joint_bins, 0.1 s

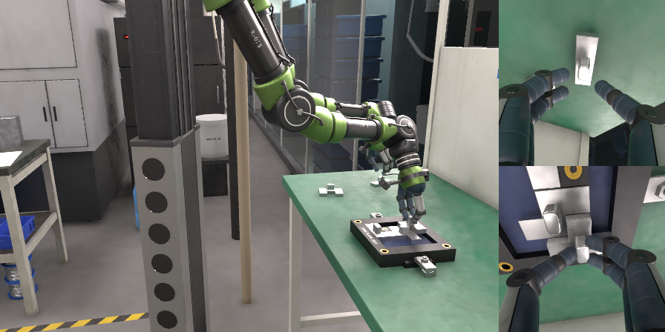R joints -32 22 59 -36 -83 -67, 565 12 70, 13 14 -98, -30 95 9, 8, tips 0 -13 144, 12 12 146, -12 12 146. L joints 20 15 66 -39 -83 -59, 539 461 64, 26 12 -96, -63 78 -8, 29, tips 0 24 145, 12 -22 147, -12 -22 146. Torso joints 841. Base. Camera 310 -1100 549, -17 94 -29, 99 17 -2

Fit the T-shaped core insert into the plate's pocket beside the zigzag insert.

128 129 125 128 130 129 0 128 128 128 128 128 128 128 128 128 128 128 128 128 128 128 58 128 128 128 128 128 128 128 128 128 128 128 128 128
